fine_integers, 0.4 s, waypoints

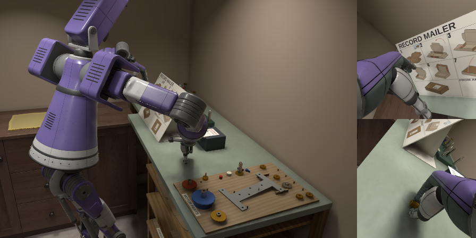R 330 -306 15, 5 -5 -100, 74 68 0, 12, tips 15 28 124, 15 67 125, 7 44 71, -10 40 65. L 496 175 245, 0 0 -100, -100 0 0, 96, tips 15 12 123, 21 -106 124, 4 -106 125, -13 -107 122. Base. Camera -627 -1011 725, 72 57 -39, 63 -77 4
32964,-30639,1517,12394,28135,-427,1185,1520,2838,12428,1472,6669,12540,661,4376,7101,-1034,4031,6461,49582,17492,24461,22211,-22216,-1,9600,1502,1200,12308,2111,-10566,12424,399,-10620,12530,-1255,-10691,12154,0,0,0

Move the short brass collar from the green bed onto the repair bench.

32940,-30571,1460,11765,26722,-1463,1178,1555,2906,12429,1476,6540,12537,664,4390,7391,-1033,4024,6529,49563,17489,24459,22206,-22220,-4,9600,1500,1199,12308,2111,-10566,12424,399,-10620,12530,-1256,-10691,12154,-1,-3,0
